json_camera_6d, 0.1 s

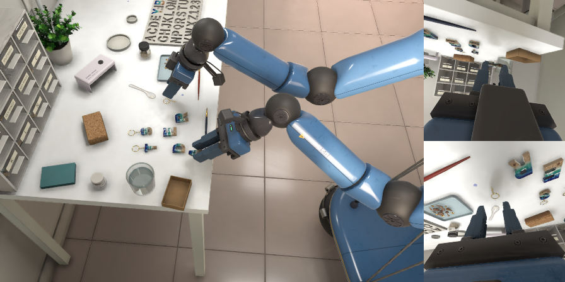R -113 -147 1005, -47 43 78, -19 80 -56, 34. L -29 24 876, -81 40 43, 10 82 -57, 24. Camera 798, 1 -57 -82
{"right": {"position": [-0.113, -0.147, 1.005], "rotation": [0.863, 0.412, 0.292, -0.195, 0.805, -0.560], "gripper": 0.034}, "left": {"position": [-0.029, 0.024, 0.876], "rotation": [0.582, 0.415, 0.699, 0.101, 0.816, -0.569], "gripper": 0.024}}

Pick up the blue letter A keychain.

{"right": {"position": [-0.113, -0.147, 1.005], "rotation": [0.863, 0.412, 0.292, -0.195, 0.805, -0.560], "gripper": 0.034}, "left": {"position": [-0.027, 0.022, 0.871], "rotation": [0.577, 0.404, 0.710, 0.106, 0.825, -0.556], "gripper": 0.000}}
